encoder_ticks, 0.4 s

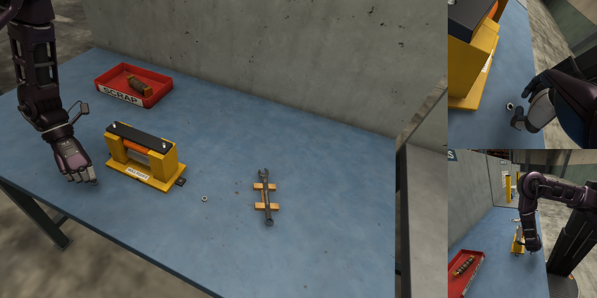R joints -53 120 -19 119 -63 41 27, 151 -373 34, 0 -1 -100, -96 30 0, 9, tips 14 23 90, 15 53 90, 5 36 61, -9 34 55, -18 33 50. Torso joints 740. Base. Camera -327 -205 573, 34 -60 -72, -84 -54 5
1442,3418,1832,3400,1327,2515,2355,9,14,23,90,15,53,90,5,36,61,-9,34,55,-18,33,50,740,0,0,2048

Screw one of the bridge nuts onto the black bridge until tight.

1365,3396,1891,3366,1314,2507,2363,12,14,22,90,14,56,91,5,37,62,-8,34,55,-18,33,50,740,0,0,2048
